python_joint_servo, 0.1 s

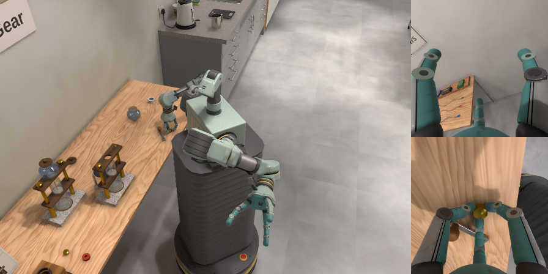R joints 106 137 -130 122 89 -86 -79, 61 -541 16, 0 0 -100, -11 99 0, 23, tips 0 -18 147, 17 11 147, -17 10 148. L joints 138 17 67 144 1 -137 16, 201 625 545, 69 72 -7, 72 -69 0, 142, tips 0 82 147, 71 -41 147, -71 -41 147. Torso joints 373. Base. Camera 619 1147 1500, -33 -68 -66, -90 44 -1
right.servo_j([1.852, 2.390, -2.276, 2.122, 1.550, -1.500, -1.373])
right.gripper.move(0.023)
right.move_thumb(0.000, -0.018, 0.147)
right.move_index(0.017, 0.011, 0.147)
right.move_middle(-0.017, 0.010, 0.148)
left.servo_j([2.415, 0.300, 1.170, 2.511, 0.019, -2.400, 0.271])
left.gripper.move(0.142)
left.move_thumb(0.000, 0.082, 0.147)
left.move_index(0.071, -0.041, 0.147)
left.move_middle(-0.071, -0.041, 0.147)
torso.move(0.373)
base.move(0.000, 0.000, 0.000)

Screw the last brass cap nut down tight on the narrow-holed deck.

right.servo_j([1.852, 2.389, -2.277, 2.122, 1.550, -1.500, -1.373])
right.gripper.move(0.006)
right.move_thumb(0.000, -0.010, 0.143)
right.move_index(0.007, 0.004, 0.142)
right.move_middle(-0.006, 0.003, 0.141)
